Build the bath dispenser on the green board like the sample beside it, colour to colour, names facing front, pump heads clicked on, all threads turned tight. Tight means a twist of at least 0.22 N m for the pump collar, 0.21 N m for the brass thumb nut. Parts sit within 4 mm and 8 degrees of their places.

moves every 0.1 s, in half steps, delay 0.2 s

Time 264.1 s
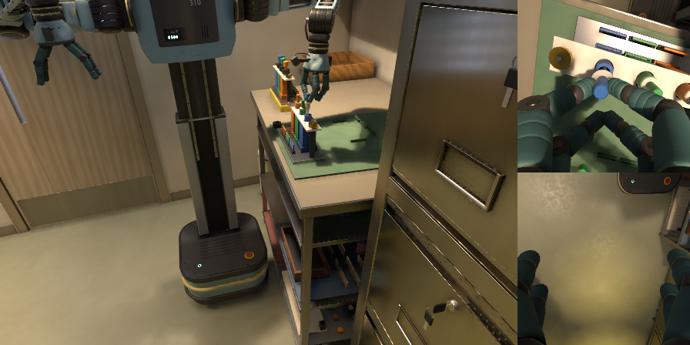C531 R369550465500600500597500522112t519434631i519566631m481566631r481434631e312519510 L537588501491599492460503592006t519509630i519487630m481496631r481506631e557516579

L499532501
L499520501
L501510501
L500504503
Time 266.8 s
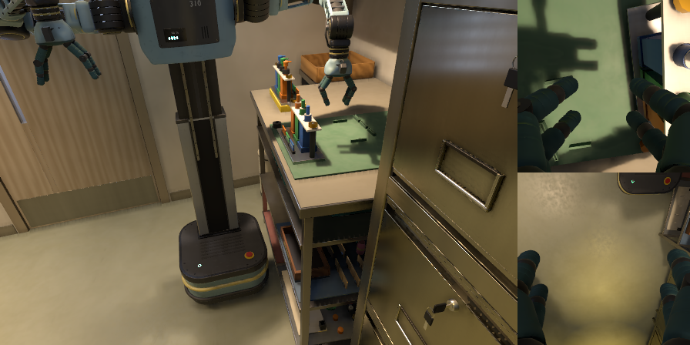C531 R369550465500600500597500522112t519434631i519566631m481566631r481434631e312519510 L558593508500600491400499496046t519531631i519469631m481469631r481531631e554514586

L570522526496386501500
L570524526493386502500e497502506
L568524524493388502500e500508503
L568522524490388502500
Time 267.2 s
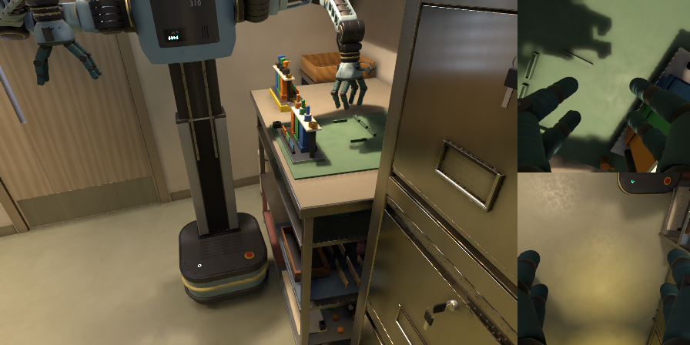C531 R369550465500600500597500522112t519434631i519566631m481566631r481434631e312519510 L570597512504599490423497436046t519531631i519469631m481469631r481531631e553513587

L568522524490388502500
L568522524487386502500
L568524524487386502500
L568524524484388502500e504508493
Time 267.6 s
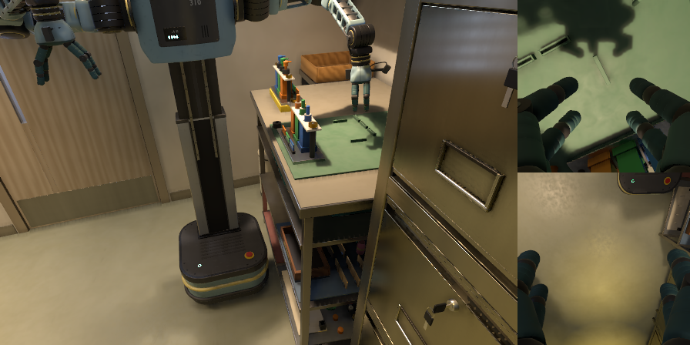C531 R369550465500600500597500522112t519434631i519566631m481566631r481434631e312518510 L583602517510599490485491402046t519531631i519469631m481469631r481531631e553514587

L568524524483388503500e506512491
L568524524483388503500e506514491
L568522524480388503500e506512491
L568522524480388503500
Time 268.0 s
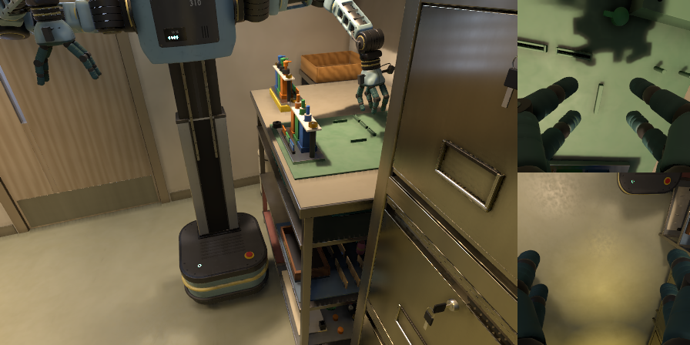C531 R369550465500600500597500522112t519434631i519566631m481566631r481434631e312519510 L593606520514598489540484410046t519531631i519469631m481469631r481531631e554515586

L568522524477388503500
L568522524477388503500
L568524524476390505500
L568522524475390503500
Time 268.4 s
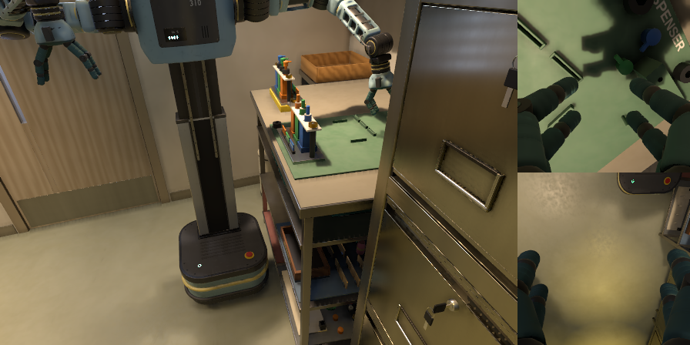C531 R369550465500600500597500522112t519434631i519566631m481566631r481434631e312519510 L605610524519597488586478454046t519531631i519469631m481469631r481531631e555517584

L568524524473390505500
L568524524472390503500
L570522526472390503500
L568522524469390503500
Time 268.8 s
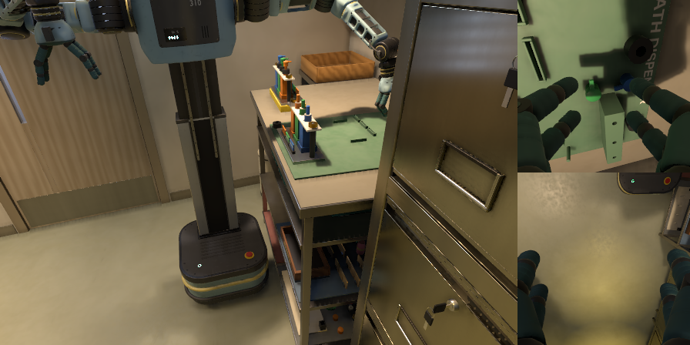C531 R369550465500600500597500522112t519434631i519566631m481566631r481434631e312519510 L617614527524596488596479517046t519531631i519469631m481469631r481531631e557519579

L567522523468392505500
L563524522469402503500
L554524519473416502500
L538522515482440502500
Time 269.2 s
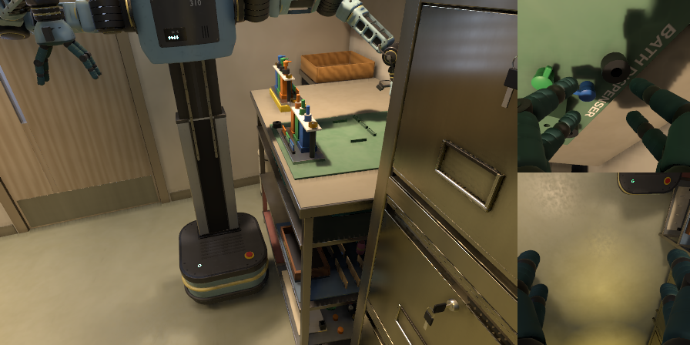C531 R369550465500600500597500522112t519434631i519566631m481566631r481434631e312519510 L628618531529595487567490573046t519531631i519469631m481469631r481531631e559521573

L524518509487462502500
L511510505494480500500
hold
L499500501
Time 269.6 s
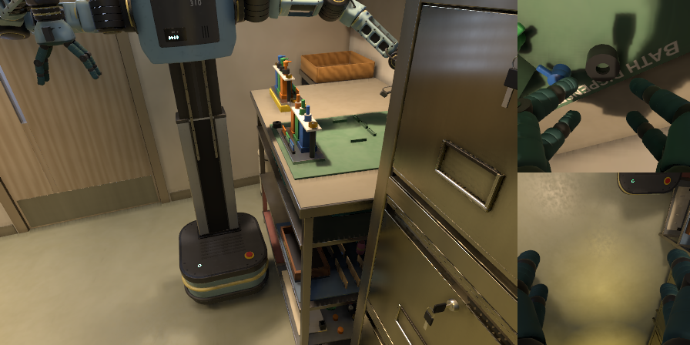C531 R369550465500600500597500522112t519434631i519566631m481566631r481434631e312519510 L635622533531594487539500592046t519531631i519469631m481469631r481531631e561525566

hold
hold
hold
L499512501
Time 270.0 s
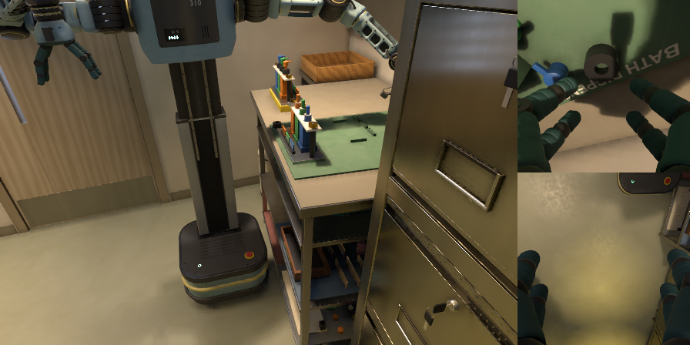C531 R369550465500600500597500522112t519434631i519566631m481566631r481434631e312519510 L636622533532594488536500593046t519531631i519469631m481469631r481531631e561526565

L497526500
L497538500499502501500
L496540501
L499528501
L497514503
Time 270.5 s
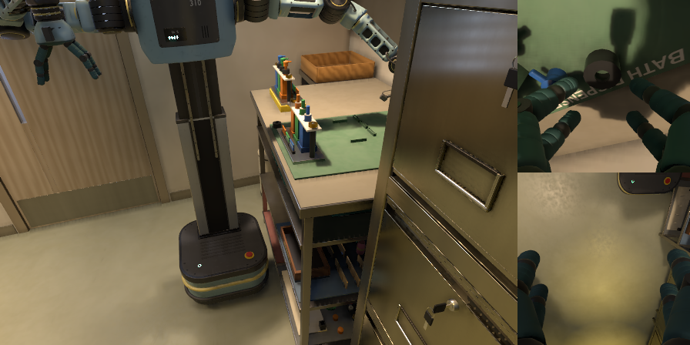C531 R369550465500600500597500522112t519434631i519566631m481566631r481434631e312519510 L635627533532594487537500593046t519531631i519469631m481469631r481531631e561529561

hold
hold
hold
hold
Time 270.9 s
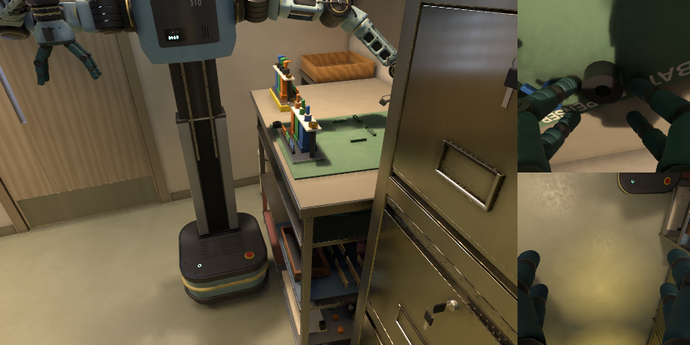C531 R369550465500600500597500522112t519434631i519566631m481566631r481434631e312519510 L635630533531594487537500593046t519531631i519469631m481469631r481531631e561530560

Lt500488500i500512500m500512500r500488500
Lt500497500i500506499m500506499r500494499
Lt500497500i500504500m500504500r500496500
Lt500499500i500501500m500506500r500494500
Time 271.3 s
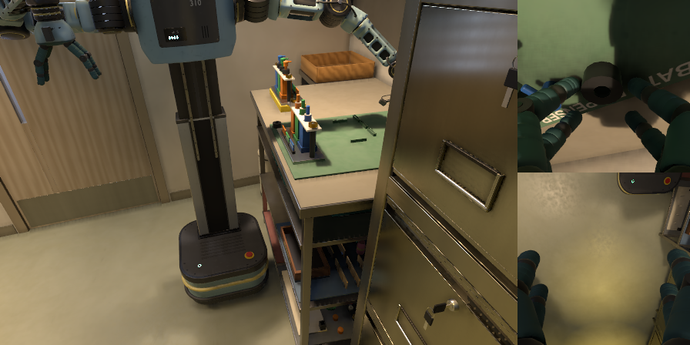C531 R369550465500600500597500522112t519434631i519566631m481566631r481434631e312519510 L635630533531594487537500593037t519526631i519473631m481473631r481527631e561530560

Lt500494499i500507499m500506499r500494499
Lt500489497i500514496m500514496r500486496
Lt500486496i500521493m500518493r500482493
hold
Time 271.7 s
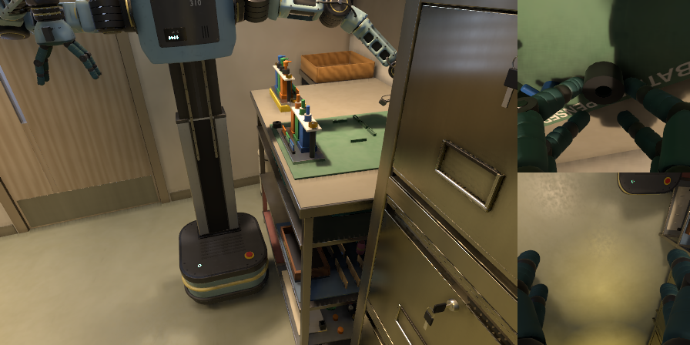C531 R369550465500600500597500522112t519434631i519566631m481566631r481434631e312519510 L635630533531594487537500593032t519524631i519476631m481480631r481521631e561530560

L499496501t500486496i500522492m500511496r500489496
L499490501
L496472496m500503499r500497499
L491450489500502500500
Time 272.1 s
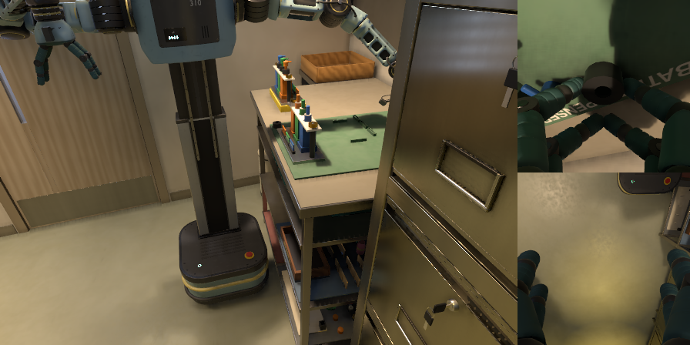C531 R369550465500600500597500522112t519434631i519566631m481566631r481434631e312519510 L635630533531594487537500593029t519522630i519477631m481494626r481506626e561530560

L480428469500508500500
L467412443499516501500
L452416415500524500500
L440432386500528500500
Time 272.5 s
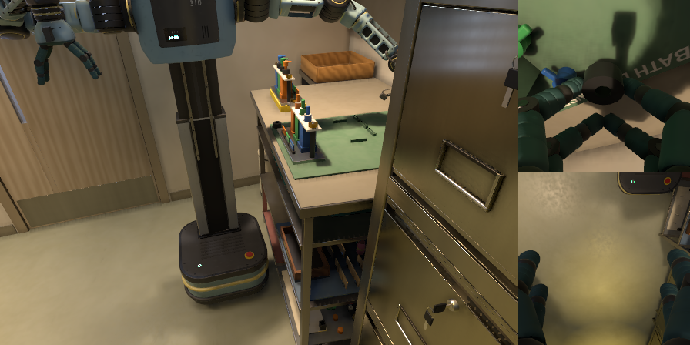C531 R369550465500600500597500522112t519434631i519566631m481566631r481434631e312519510 L633620529531594486541500591029t519522630i519477631m481494626r481507626e561524567

L430462368500532500500
L424488354500534500500
L423508353499534501500
L424514360500532500500
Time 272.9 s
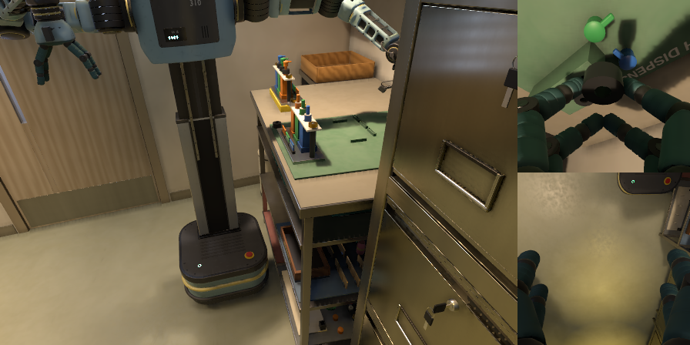C531 R369550465500600500597500522112t519434631i519566631m481566631r481434631e312519510 L624612512528594482553500585029t519522630i519477631m481494626r481507626e561522569

L434514381499526499500
L448510410499520499500
L467506445497512500500
L483502472
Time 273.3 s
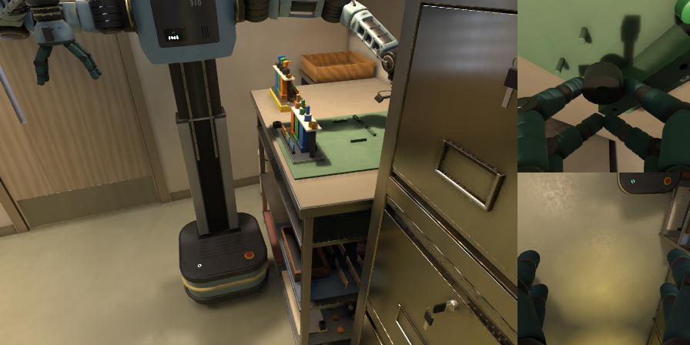C531 R369550465500600500597500522112t519434631i519566631m481566631r481434631e312519510 L612614487525594477568500573029t519522630i519477631m481494626r481507626e562526557

hold
hold
hold
B500500501
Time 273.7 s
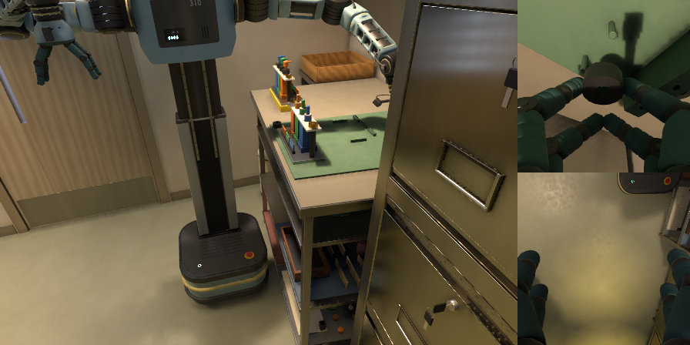C531 R369550465500600500597500522112t519434631i519566631m481566631r481434631e312519510 L610615483524594476570501572029t519522630i519477631m481494626r481507626e562527555

B500497508
B501493520
B502488536
B502483550
B503479562
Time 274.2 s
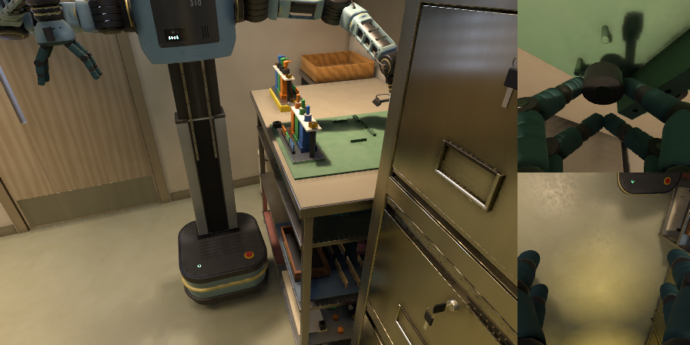C531 R371550463500600500597500525112t519434631i519566631m481566631r481434631e312519507 L610615487524594476568501573029t519522630i519477631m481494626r481507626e561527558

B504476570
B504475575
B504474577
B504475576
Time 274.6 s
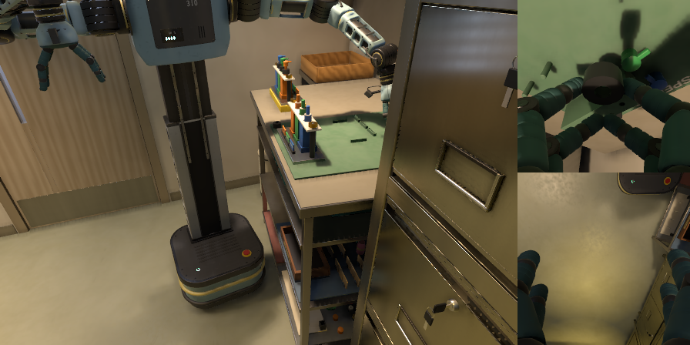C531 R379550451500600500592500540112t519434631i519566631m481566631r481434631e314519485 L612615514528594481555501583029t519522630i519477631m481494626r481507626e552527576

B504476572
B504479564
B503482554
B502487540
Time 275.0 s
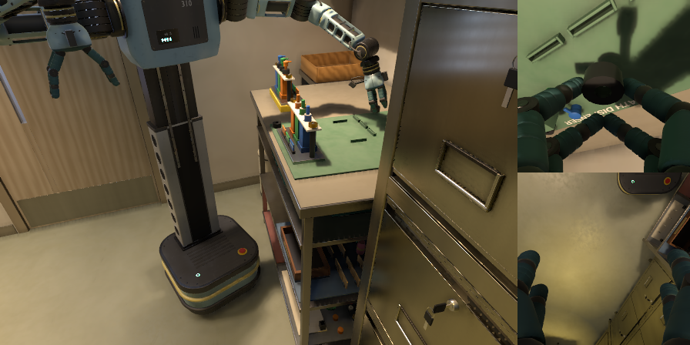C531 R393550438500600500581500559112t519434631i519566631m481566631r481434631e323519457 L607615549531594487536501593029t519522630i519477631m481494626r481507626e535527597

B501491526
hold
hold
hold
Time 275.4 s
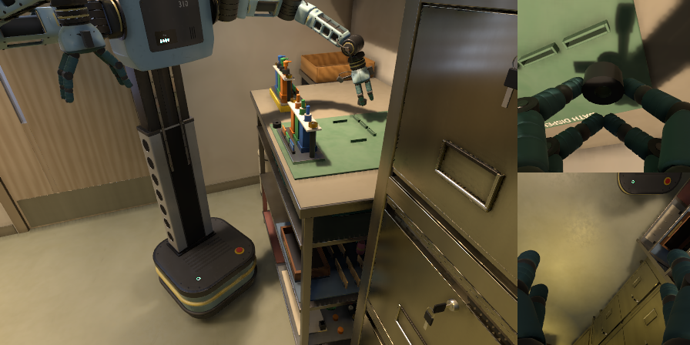C531 R403550431500600500573500569112t519434631i519566631m481566631r481434631e331519441 L601614569533594491524501597029t519522630i519477631m481494626r481507626e524527607

hold
hold
hold
L484492493500504500500
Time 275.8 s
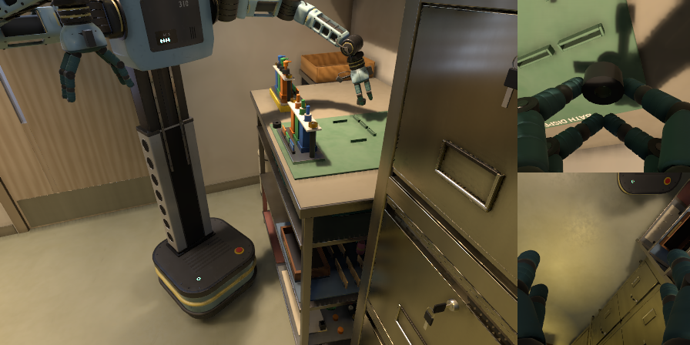C531 R403550432500600500573500568112t519434631i519566631m481566631r481434631e331519442 L601615569533594491524501597029t519522630i519477631m481494626r481507626e524527607

L469484484501510501500
L440472467501520501500
L416460452501530504500
L391450437501540504500
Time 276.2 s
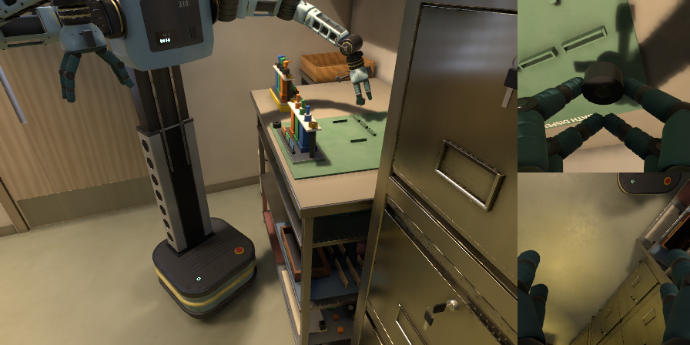C531 R403550432500600500573500568112t519434631i519566631m481566631r481434631e331519442 L600614568532594491526501597029t519522630i519477631m481494626r481507626e523526608

L377442429501546504500
L370440424501548504500
L366438423501548504500
L366440423499550504500
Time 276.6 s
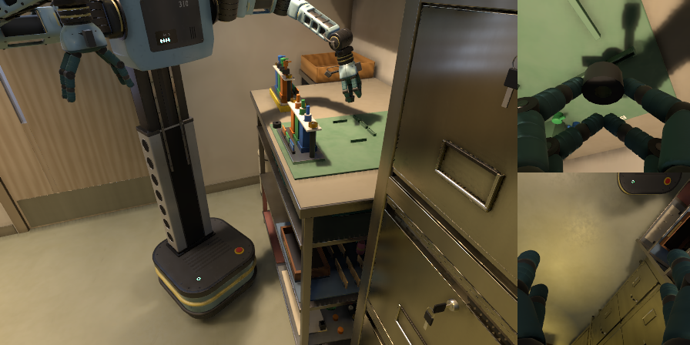C531 R403550432500600500573500568112t519434631i519566631m481566631r481434631e331519442 L584607559529595486544500590029t519522630i519477631m481494626r481507626e518523615

L366440423499550504500
L367440422497550503500
L366440423496550501500
L369442423497548500500
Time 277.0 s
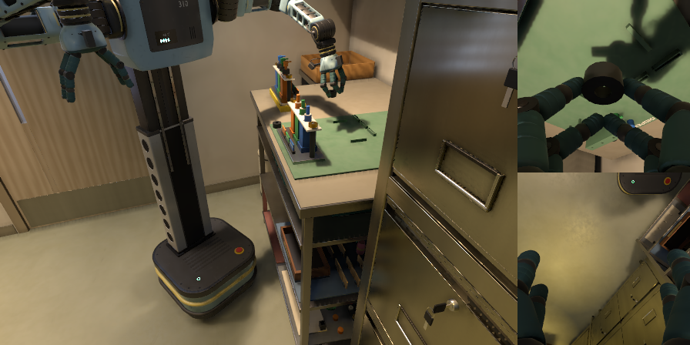C531 R403550432500600500573500568112t519434631i519566631m481566631r481434631e331519442 L563597546523595479567500574029t519522630i519477631m481494626r481507626e514520620

L373446427496546499500
L389462437496540499500
L411480451496534501500
L441498468496522501500
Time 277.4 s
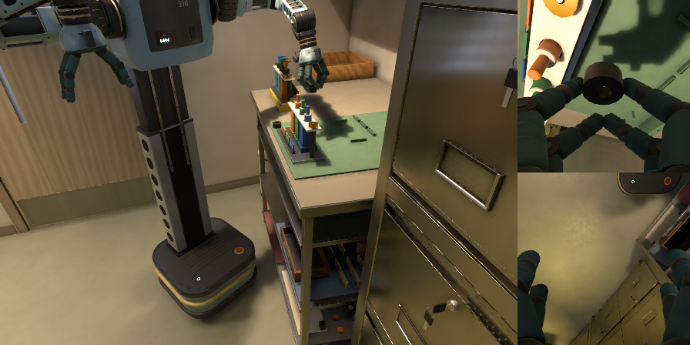C531 R403550432500600500573500568112t519434631i519566631m481566631r481434631e331519442 L539586532516595472586500551029t519522630i519477631m481494626r481507626e514519620

L466508484
L484510493499506501500
hold
hold
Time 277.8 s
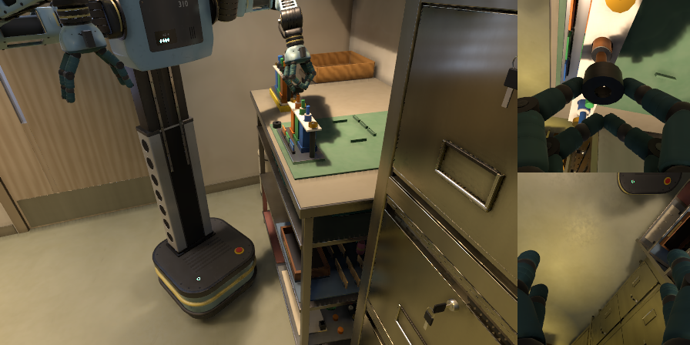C531 R403550432500600500573500569112t519434631i519566631m481566631r481434631e331519442 L530586526513594469591501541029t519522630i519477631m481494626r481507626e516520618

hold
hold
hold
L500500503
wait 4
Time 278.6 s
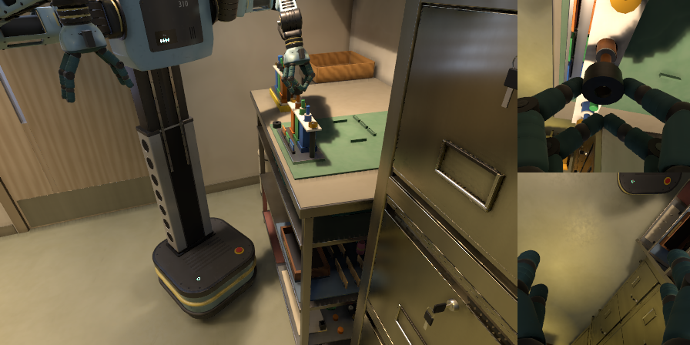C531 R403550432500600500573500568112t519434631i519566631m481566631r481434631e331519442 L529586526512594469592502539029t519522630i519477631m481494626r481507626e516520618

L501500501
L501504501
L501508501
L501510501
L500512503
L499512501
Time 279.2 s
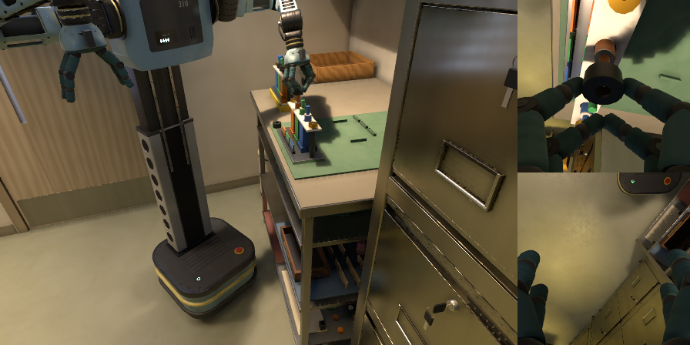C531 R403550432500600500573500568112t519434631i519566631m481566631r481434631e331519442 L530588526512594469592502540029t519522630i519477631m481494626r481507626e516520618

L499512501
L499512501
L499514501
L499514501
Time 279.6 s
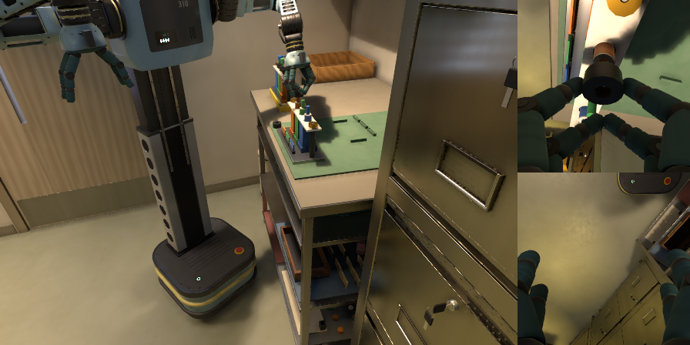C531 R403550432500600500573500569112t519434631i519566631m481566631r481434631e331519442 L530589526512594469592502540029t519522630i519477631m481494626r481507626e516520617

L499510501
L499508501
L499506501
L499506501
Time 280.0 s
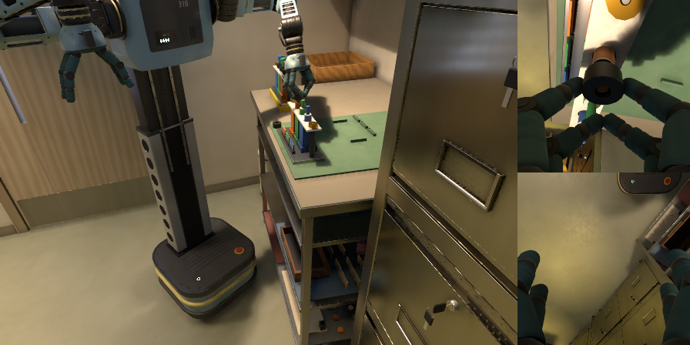C531 R403550432500600500573500568112t519434631i519566631m481566631r481434631e331519442 L530592526512594469592502540029t519522630i519477631m481494626r481507626e517521617

L499508501
L499510501
L499510501
L499510501
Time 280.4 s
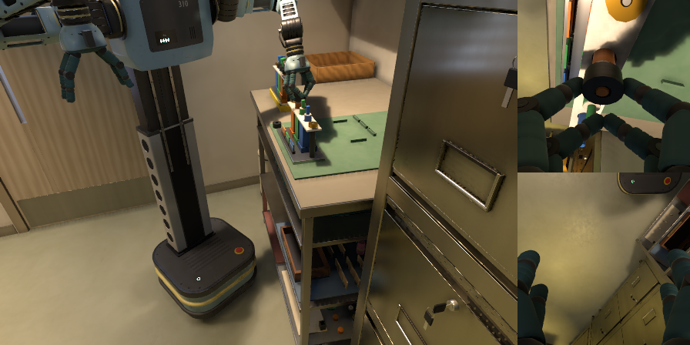C531 R403550432500600500573500568112t519434631i519566631m481566631r481434631e331519442 L530593526512594469592502540029t519522630i519477631m481494626r481507626e517521617

hold
hold
hold
hold
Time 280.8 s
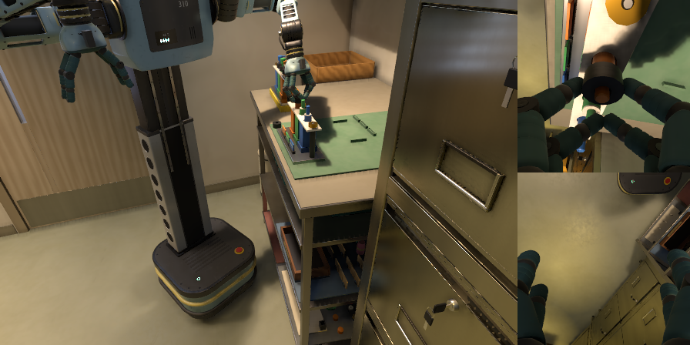C531 R403550432500600500573500569112t519434631i519566631m481566631r481434631e331519442 L530595526512594469592502540029t519522630i519477631m481494626r481507626e518521616

L499500501
L497502503
L497504503
L497506503
L499508501
L499508501
L499508501
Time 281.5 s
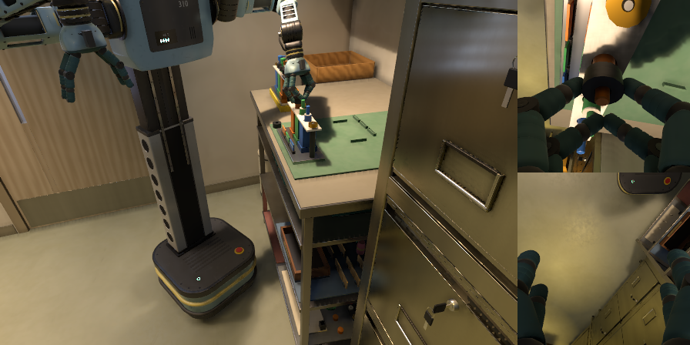C531 R403550432500600500573500568112t519434631i519566631m481566631r481434631e331519442 L530595526512594469592502539029t519522630i519477631m481494626r481507626e518521616

hold
hold
hold
L500500503t500494498i500512496m500502499r500498499
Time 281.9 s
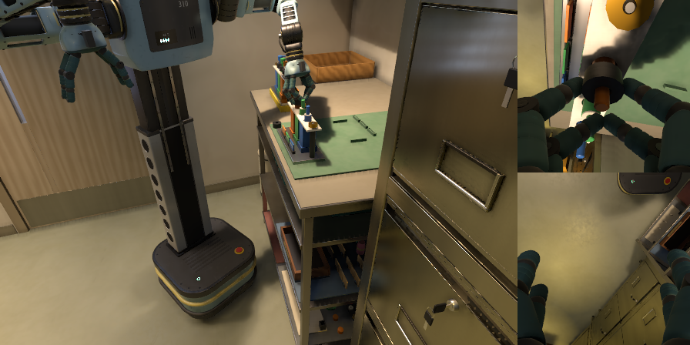C531 R403550432500600500573500569112t519434631i519566631m481566631r481434631e331519442 L530597526512594469592502540029t518522630i519477631m481494626r481507626e518522616

Lt500499500i500499500m500501500r500501500
Lt500502500i500498500m500498500r500502500
Lt500504500i500496500m500496500r500504500
Lt500508500i500494500m500486502r500513502
Lt500508500i500493500m500483504r500516504
Lt500503500i500497500m500484504r500516504
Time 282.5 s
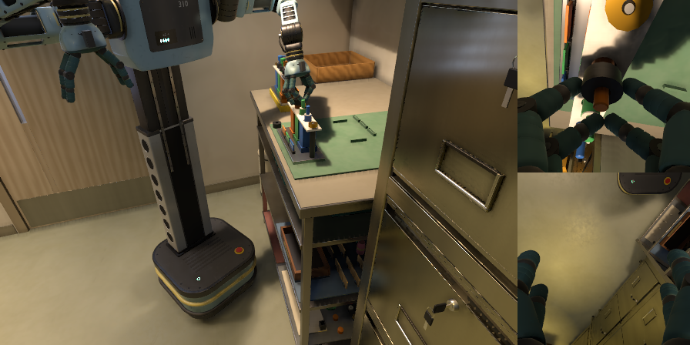C531 R403550432500600500573500568112t519434631i519566631m481566631r481434631e331519442 L530597526512594469592502540034t518524631i519474631m481492626r481509626e518522616

Li500501500m500489503r500511503
Lm500493502r500507502
Lr500504501
L497500503506492503500
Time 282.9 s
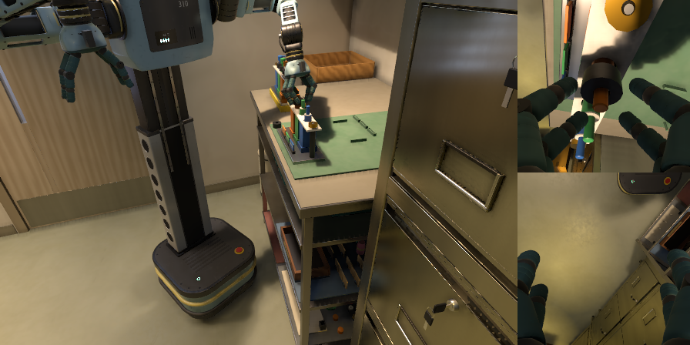C531 R403550432500600500573500569112t519434631i519566631m481566631r481434631e331519442 L530597526512594469592502540045t518530631i519469631m481476630r481525630e518522616

L494500509519480512500m500498500
L492502514533460521500r500501500
L490504519547440529500
L492502517546418528500e544520437
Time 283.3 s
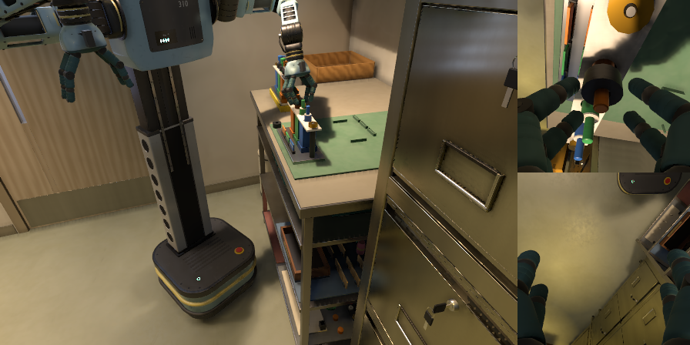C531 R403550432500600500573500568112t519434631i519566631m481566631r481434631e331519442 L530597526511595472590502543043t518530631i519471631m481472631r481528631e519522615

L493500513531400522500e530512451
L496498507517396511500e517502474
L497500506506408503500
L499500504503434500500
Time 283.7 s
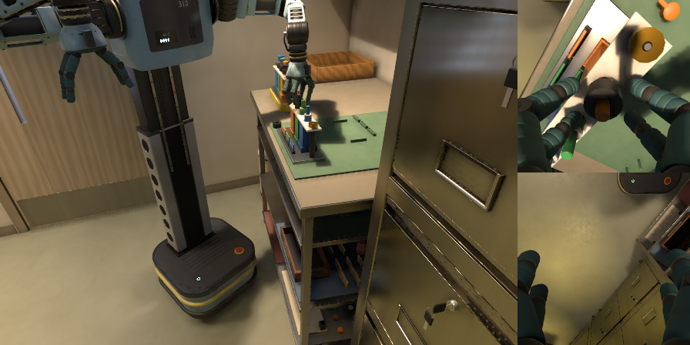C531 R403550431500600500573500569112t519434631i519566631m481566631r481434631e331519442 L528598529502600497565501576042t518530631i519471631m481471631r481529631e525526606

L497500503500464500500
hold
hold
hold
